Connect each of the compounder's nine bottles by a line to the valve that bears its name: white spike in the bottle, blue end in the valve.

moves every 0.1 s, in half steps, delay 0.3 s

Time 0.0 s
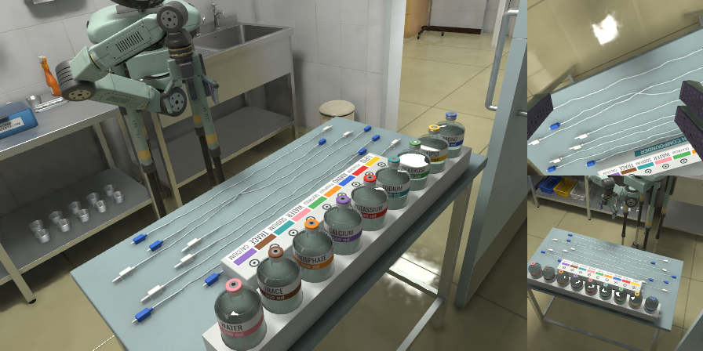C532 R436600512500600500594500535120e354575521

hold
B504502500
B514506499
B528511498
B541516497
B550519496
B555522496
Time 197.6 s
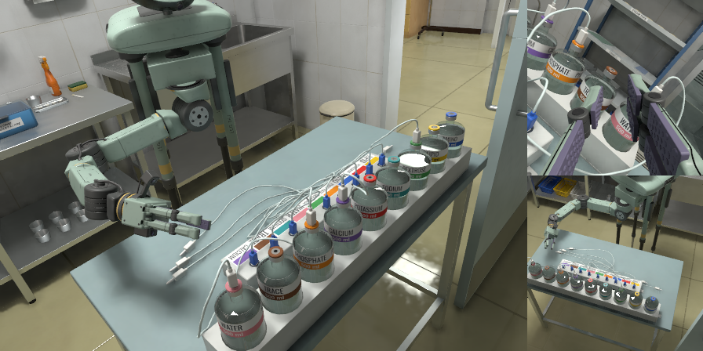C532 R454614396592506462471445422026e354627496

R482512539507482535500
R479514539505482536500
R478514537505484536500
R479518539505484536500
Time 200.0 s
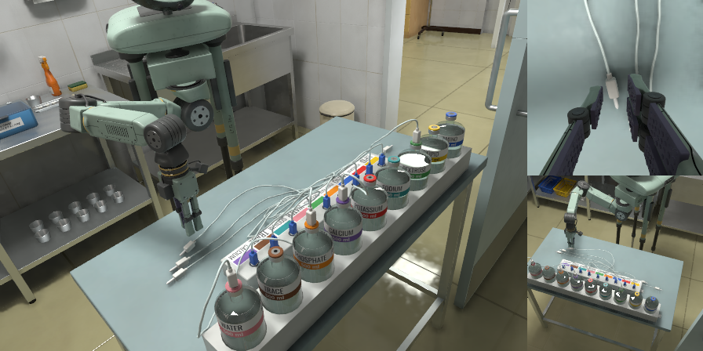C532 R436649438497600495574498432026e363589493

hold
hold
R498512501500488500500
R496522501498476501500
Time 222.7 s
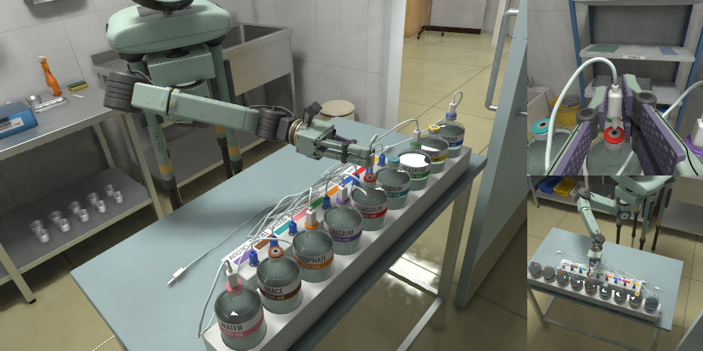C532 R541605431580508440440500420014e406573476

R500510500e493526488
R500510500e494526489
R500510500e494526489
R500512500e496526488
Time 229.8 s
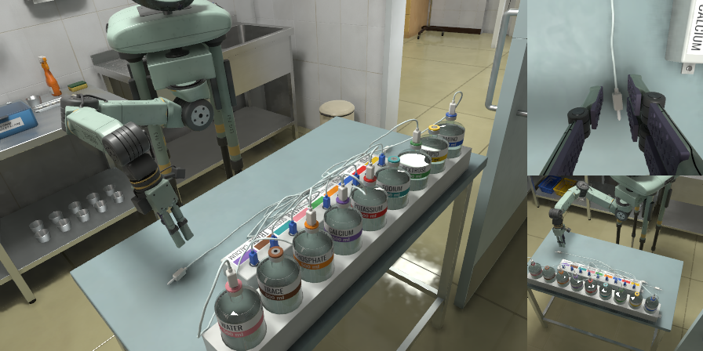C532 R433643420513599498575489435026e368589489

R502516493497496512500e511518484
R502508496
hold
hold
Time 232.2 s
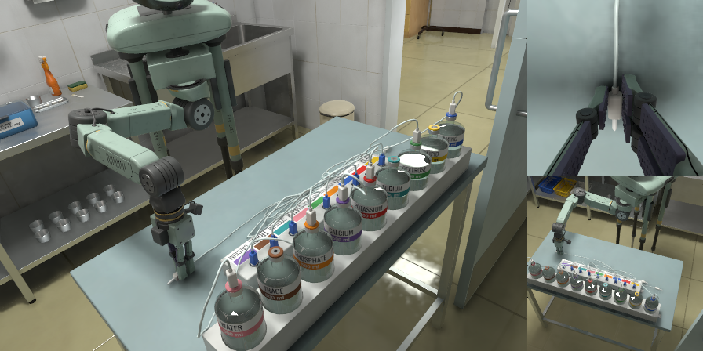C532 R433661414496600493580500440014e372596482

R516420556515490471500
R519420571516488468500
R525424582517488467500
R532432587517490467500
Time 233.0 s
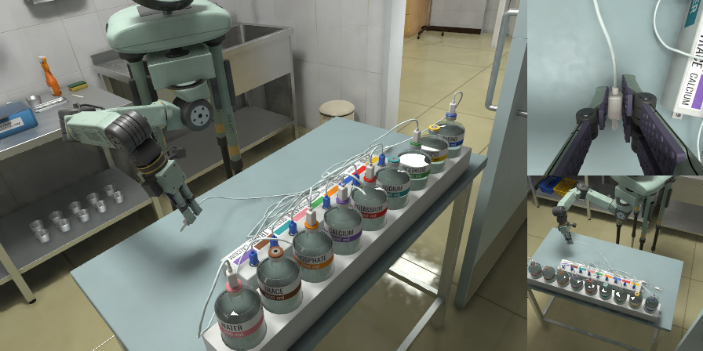C532 R440634437530595512583480448014e361596492

R562448584523496467500e488524507
R567452580524498469500
R573454575526500468500
R580458567527502466500
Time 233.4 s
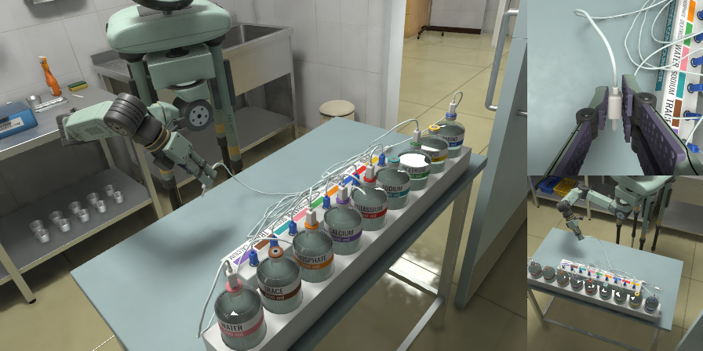C532 R450622455551582526579468448014e356601496

R582460560528504468500e508536484
R587462554528504471500e513530480
R592464550528506471500
R596470542529508472500
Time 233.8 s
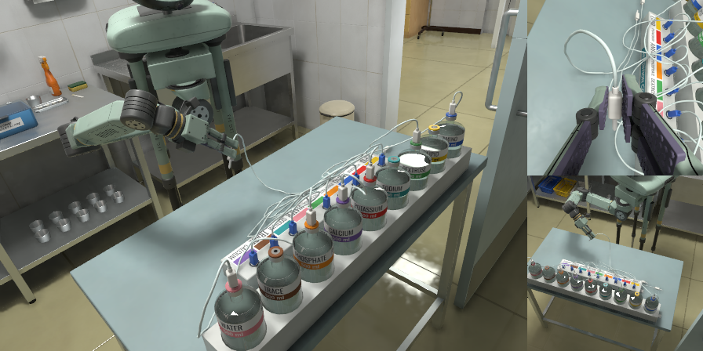C532 R465613470567563539571461442014e356608495

R598472535530510474500
R603474529530512474500e533532464
R608476525532514476500e541528461
R611480520530516477500e547520459
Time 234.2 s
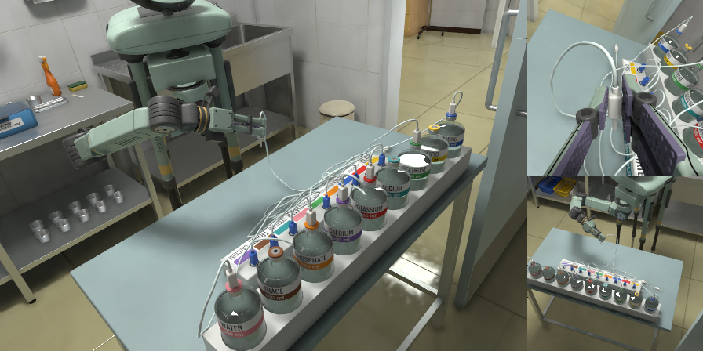C532 R487605481580538546559461429014e362616487

R611482513529518478500
R612484507528520481500
R612488504528520484500
R614490500526522485500
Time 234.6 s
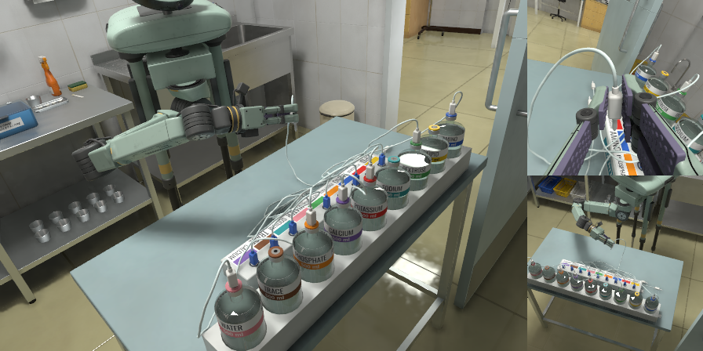C532 R507601485588517544547468418014e369619481

R613494496525524486500
R614496493523524487500
R614498493521526491500
R612500492521528494500
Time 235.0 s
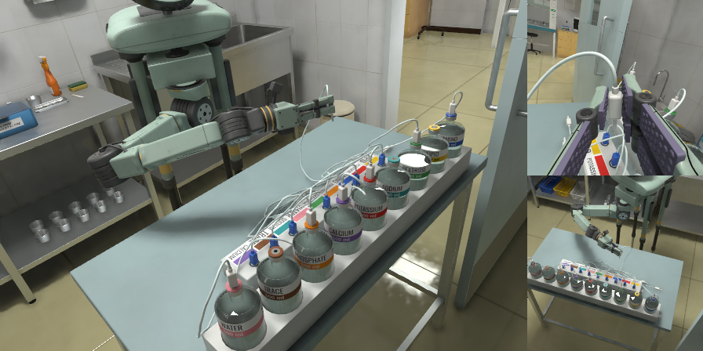C532 R531598486594499533532481407014e383620472

R614502490519530495500
R613506489516532498500e615416492
R613508489514534502500e624410503
R611510490510536507500
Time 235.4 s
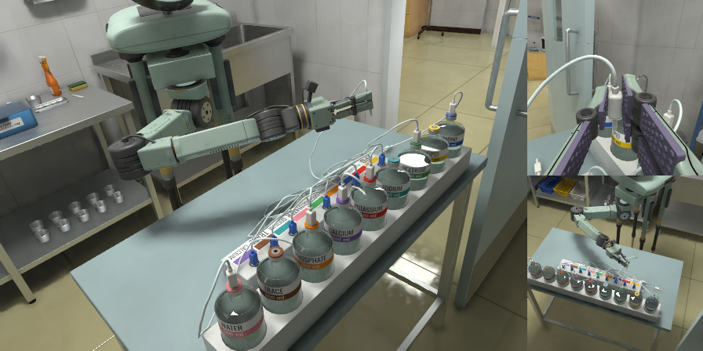C532 R555597484598489514514494401014e402612465

R604512491507538510500e629414529
R588514496505538514500e617442534
R574518498503538518500e607464534
R554520501502532519500e587476531
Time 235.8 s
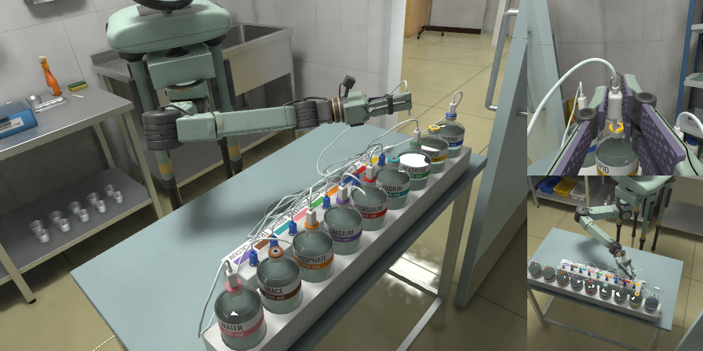C532 R578599482599491490490503401014e427595465

R535518503501526517500e564486524
R520514503499518516500e541492517
R510510503499510511500e524494512
R503506500499506506500e512498506
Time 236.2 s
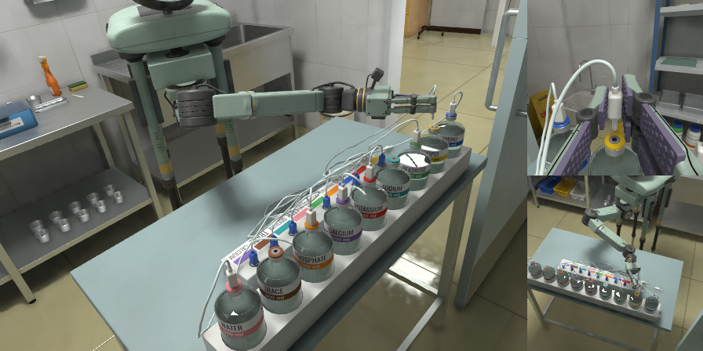C532 R592602482594502466466503406014e449586471

hold
hold
hold
R501502502
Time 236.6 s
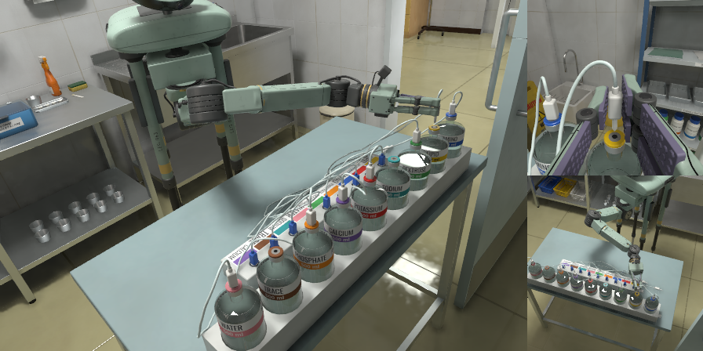C532 R594604482591508459459500409014e455585474

R500506500e502512496
R502510499e501520492
R502512499e500524490
R500512500e503526490
R500512500e501524492
R500510500e501516494
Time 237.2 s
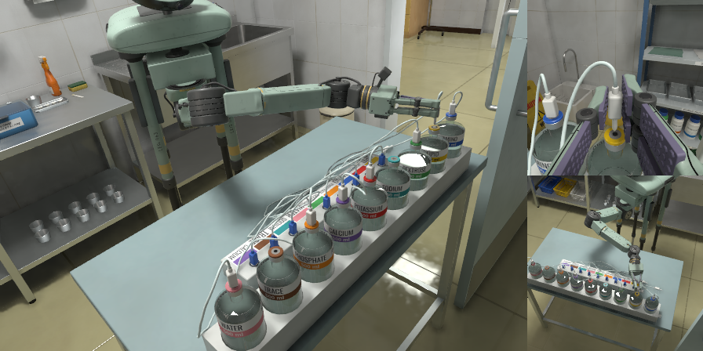C532 R594605482591508459459500409014e455587473

R500510500
R500510500
R500512500
R500514500
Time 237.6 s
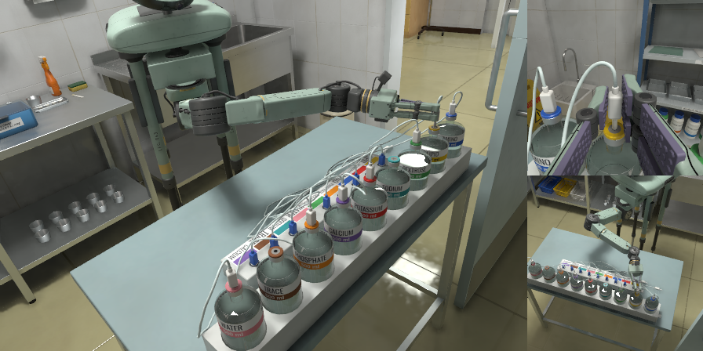C532 R594607482591508459459500409014e456592472

R501518502
R503520500
R501514502
R500518500
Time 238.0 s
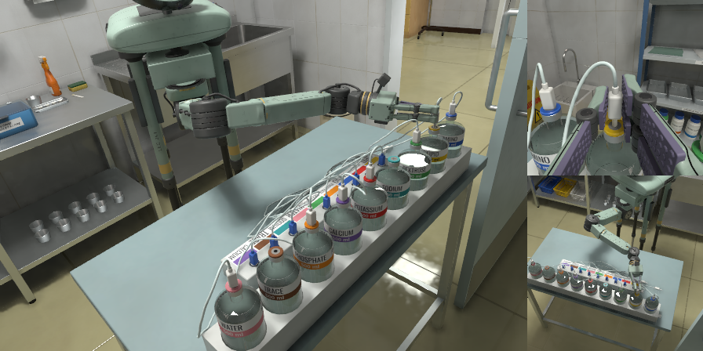C532 R594609482591507459459500409014e456593471

R502522499
R502526499
R503528500
R503532500
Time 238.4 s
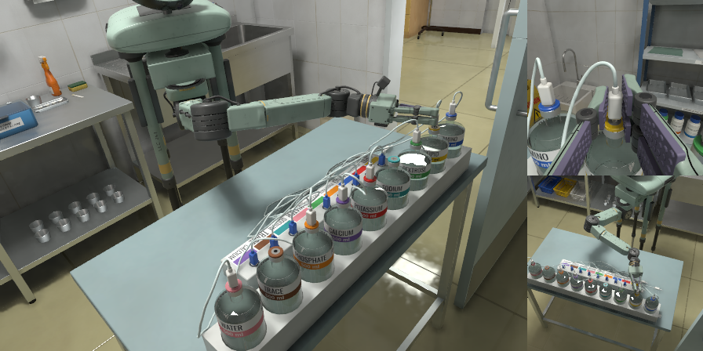C532 R594610482591506459459499409014e456595471

R501526502
R503530500
R502536499
R502540499
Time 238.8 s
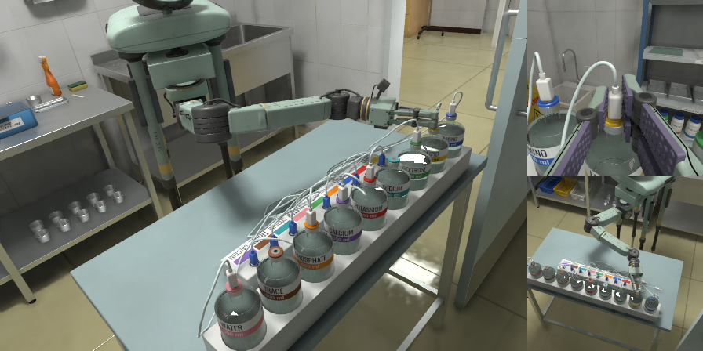C532 R594612482591506459459499409014e456596470

R503504498500500500500
hold
hold
hold
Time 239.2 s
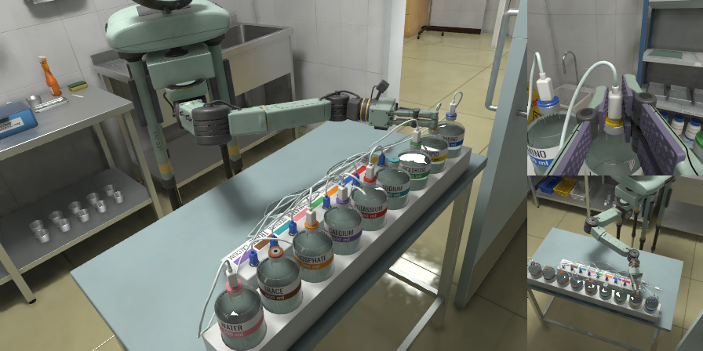C532 R594612482591504459459499409014e457598470

hold
hold
hold
R502500499
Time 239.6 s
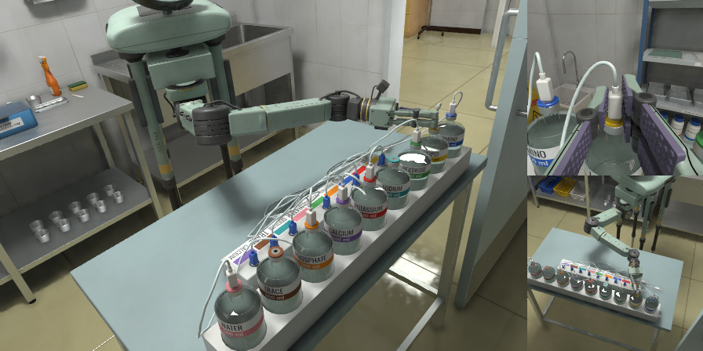C532 R594612482591504459459499409014e456597470

R502498499
hold
R502496499
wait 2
R500498500500500500512
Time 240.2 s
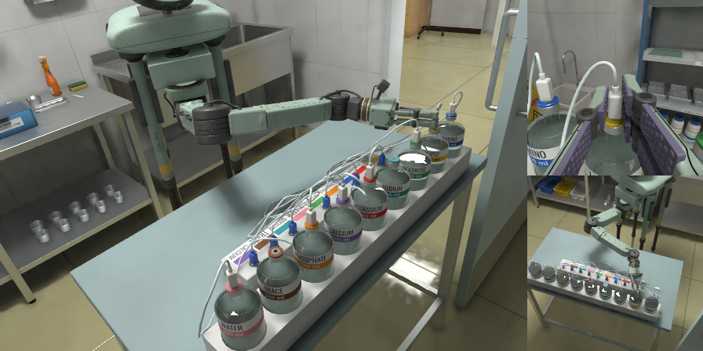C532 R594612482591505459459499409014e456597470

hold
hold
hold
hold
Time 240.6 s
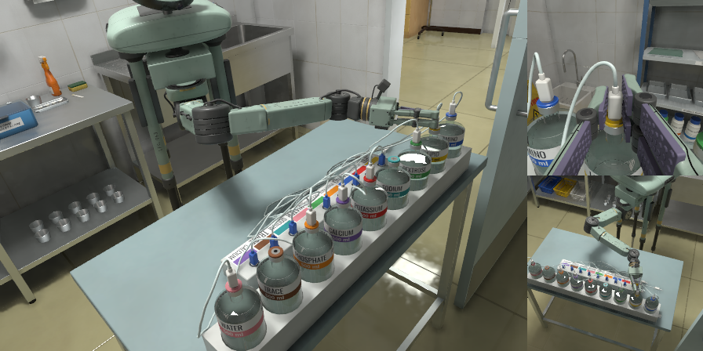C532 R594612482591505459459499409016e456597470

hold
R498500501
R489500506
R476500511
R471498515507504500500
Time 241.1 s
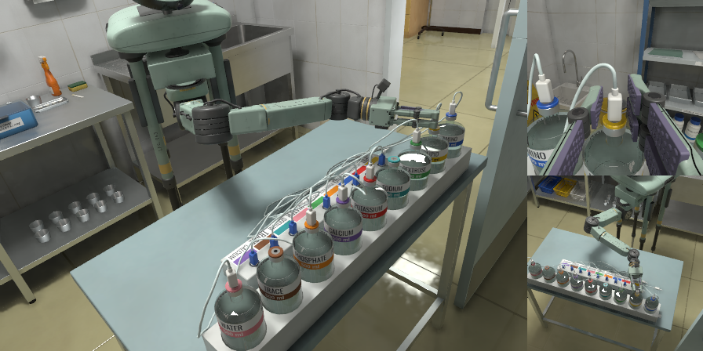C532 R594612482591505459459499409026e456597470

R471496515514510502500
R469496519522516506500
R464496525530518507500
R464496528533520507500
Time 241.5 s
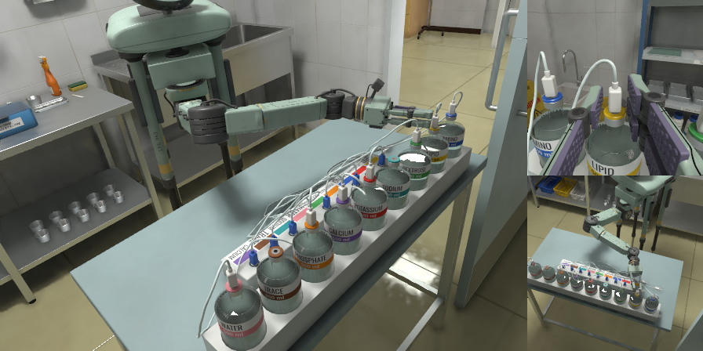C532 R590611484591506458458501409026e454596470

R465498527530522507500
R468500530530522507500
R464502532533522507500
R466504531530522507500
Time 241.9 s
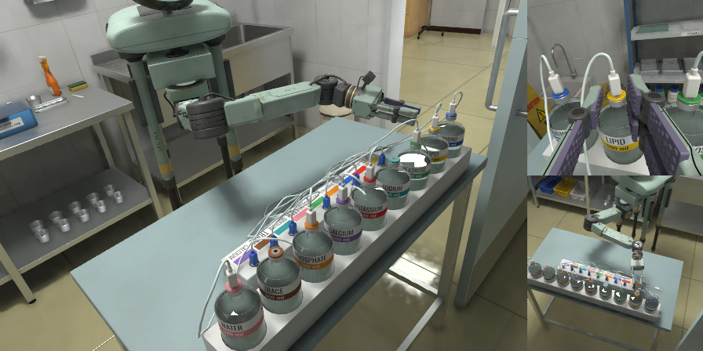C532 R583611488584519450447516417026e455592471

R464504532530522507500e524490514
R467506533530522507500e524490514
R466506534530524507500
R467508536530524507500
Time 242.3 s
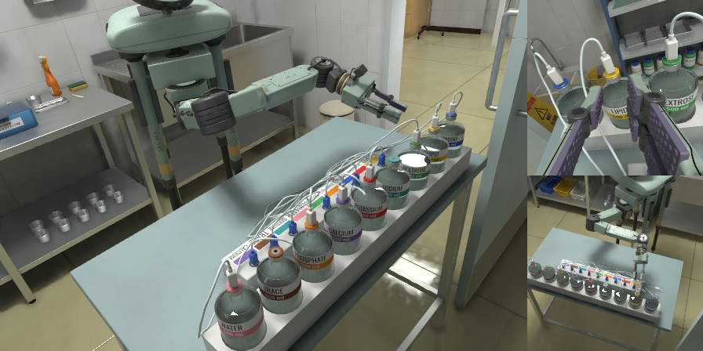C532 R575611495574535443434530432026e459591473

R466510534530524507500
R464512535530524507500
R467512536528524506500
R467514536528526506500
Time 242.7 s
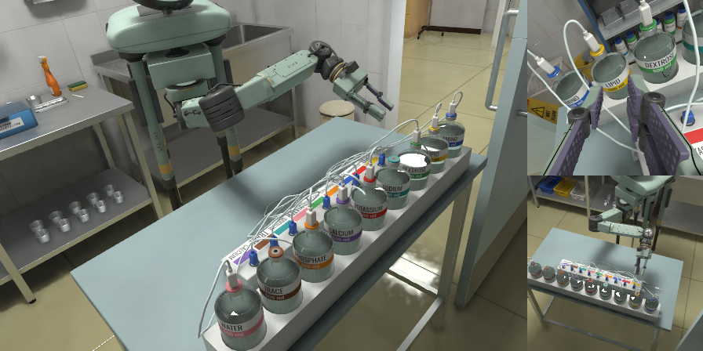C532 R568612502563551441422540452026e464590476

R467516536528526506500e518490514
R467520536529526505500e508478514
R468522534526526505500e503472513
R470526533528528504500e501478512
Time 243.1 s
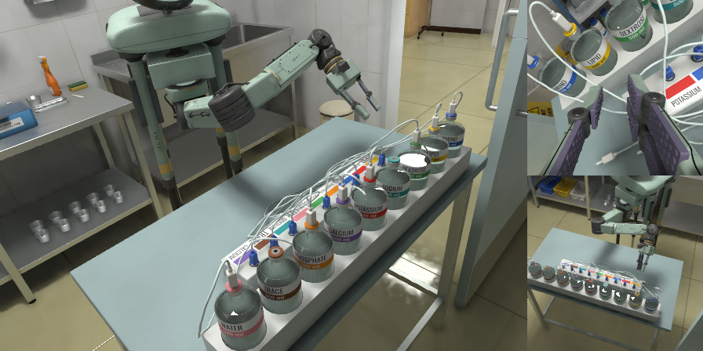C532 R560615510550566444414544475026e470592479

R473526531528528504500e508496507
R478530527528526504500e511514501
R483536523527526502500e504508499
R486540518526528500500e497498500
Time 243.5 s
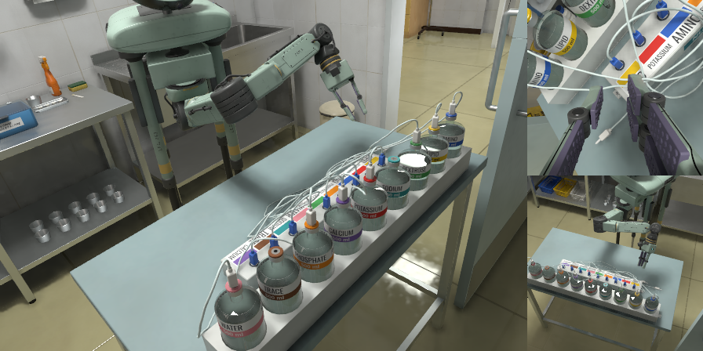C532 R552620518536580451410544506026e471587482

R489540516526528500500e498510494
R497544510527528499500e501530489
R505548504529526498500e501542484
R512554496528526496500
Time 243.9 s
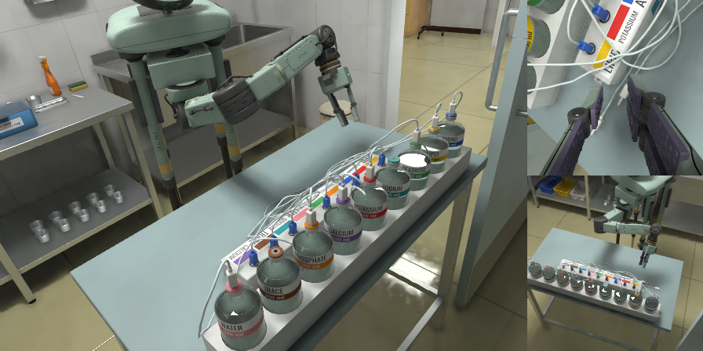C532 R549627522527588460413540529026e472588481

R518554491526526495500
R520550487524522494500
R520546487522518496500
R515538491516512495500
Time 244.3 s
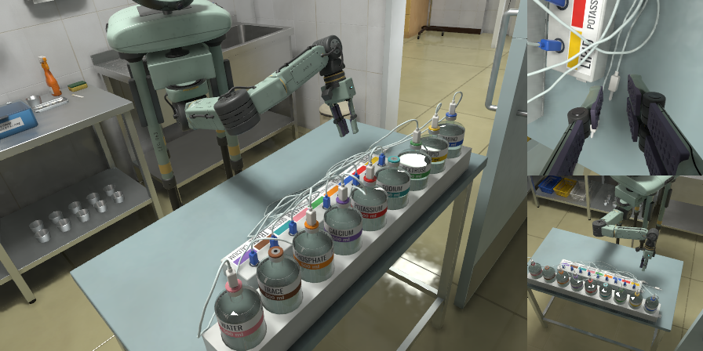C532 R550637523522594474422533553026e472596478

R511530494512510496500
R505514496
R502504499
hold
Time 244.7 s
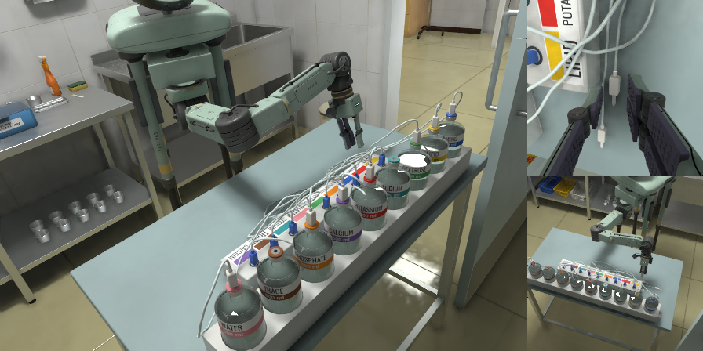C532 R554647521522597486431525568026e470606475

R500500500
R502504499
R506524498501500502500e499504498
R508544497e500518497
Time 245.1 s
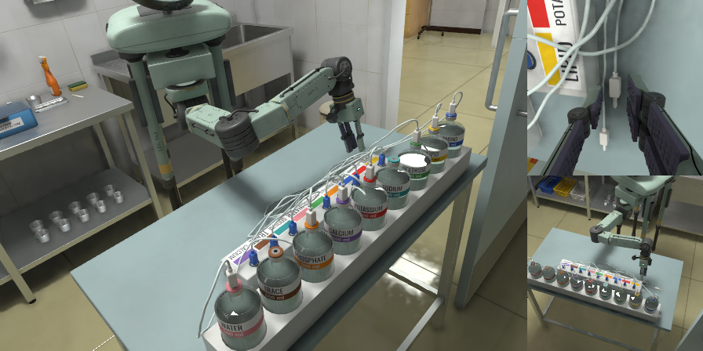C532 R554649520522597488433524570026e470608475

R509550495e499526496
R508540497e502520499
R506526498
R503514498
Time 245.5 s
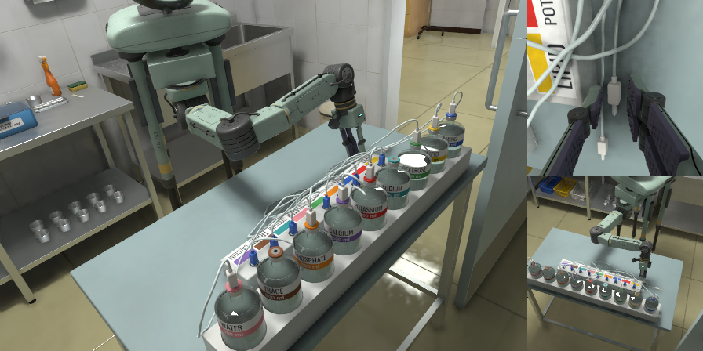C532 R556655520522597489433523570026e470609474

R502506499
hold
R500500500500498500474
hold
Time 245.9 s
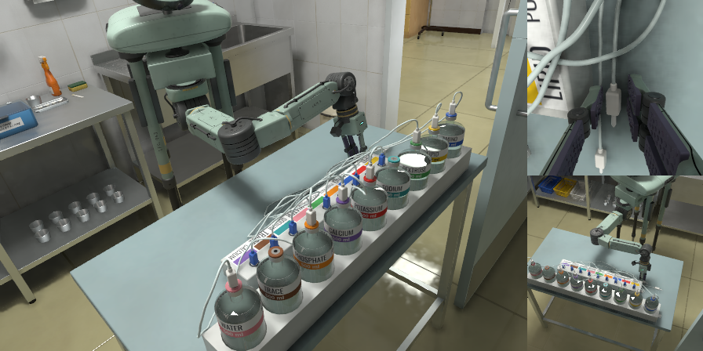C532 R557660519522597488433523570026e471612474

hold
hold
hold
hold
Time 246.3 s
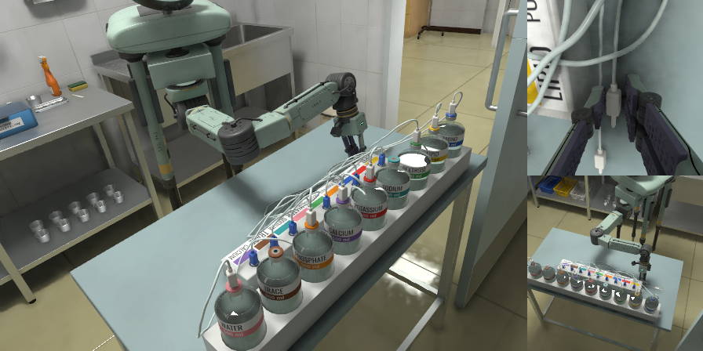C532 R557660519522597489432523570017e470613474

hold
hold
hold
hold
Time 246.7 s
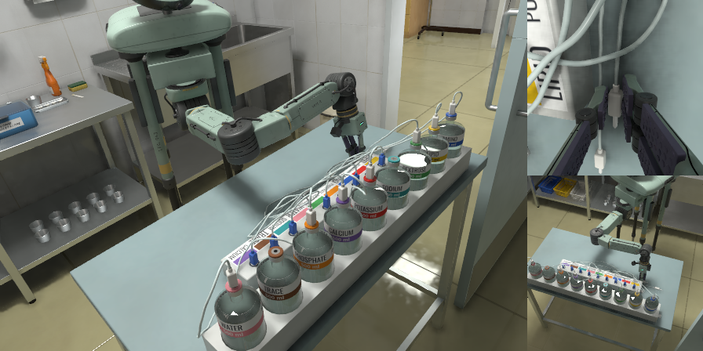C532 R557660519522597489432523569015e470613474

R495502506
R489502511
R487502513
R492502509500500500510
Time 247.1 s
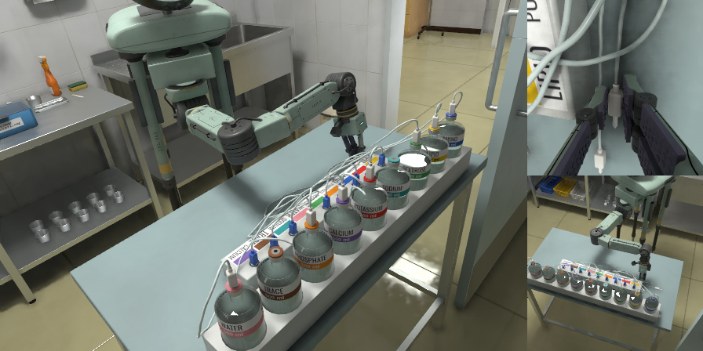C532 R557660519522597489432523570015e470613474

hold
hold
hold
R500502500504500502500
